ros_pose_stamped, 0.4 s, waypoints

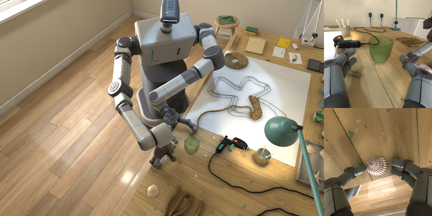R 831 -210 4, 1 0 -100, 46 -89 0, 54, tips 0 -36 133, 12 35 134, -12 35 134. L 757 -76 55, 93 34 -17, 34 -94 0, 100, tips 0 59 146, 12 -58 146, -12 -58 146. Camera 1262 -301 945, -62 14 -77, 26 96 -4
right_pose: {position: {x: 0.8312, y: -0.2098, z: 0.0039}, orientation: {x: 0.972, y: 0.235, z: 0.003, w: 0.000}}
right_gripper: {position: 0.0542}
right_thumb: {thumb_x: 0.0000, thumb_y: -0.0359, thumb_z: 0.1328}
right_index: {index_x: 0.0115, index_y: 0.0353, index_z: 0.1342}
right_middle: {middle_x: -0.0115, middle_y: 0.0354, middle_z: 0.1341}
left_pose: {position: {x: 0.7567, y: -0.0765, z: 0.0551}, orientation: {x: -0.755, y: -0.133, z: -0.633, w: 0.112}}
left_gripper: {position: 0.1000}
left_thumb: {thumb_x: 0.0000, thumb_y: 0.0588, thumb_z: 0.1456}
left_index: {index_x: 0.0115, index_y: -0.0583, index_z: 0.1464}
left_middle: {middle_x: -0.0115, middle_y: -0.0583, middle_z: 0.1464}

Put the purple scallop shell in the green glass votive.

right_pose: {position: {x: 0.8315, y: -0.2103, z: -0.0016}, orientation: {x: 0.972, y: 0.235, z: 0.001, w: 0.001}}
right_gripper: {position: 0.0408}
right_thumb: {thumb_x: 0.0000, thumb_y: -0.0308, thumb_z: 0.1289}
right_index: {index_x: 0.0115, index_y: 0.0262, index_z: 0.1303}
right_middle: {middle_x: -0.0115, middle_y: 0.0263, middle_z: 0.1302}
left_pose: {position: {x: 0.7575, y: -0.0767, z: 0.0548}, orientation: {x: -0.755, y: -0.133, z: -0.633, w: 0.112}}
left_gripper: {position: 0.1002}
left_thumb: {thumb_x: 0.0000, thumb_y: 0.0591, thumb_z: 0.1450}
left_index: {index_x: 0.0115, index_y: -0.0584, index_z: 0.1463}
left_middle: {middle_x: -0.0115, middle_y: -0.0584, middle_z: 0.1463}
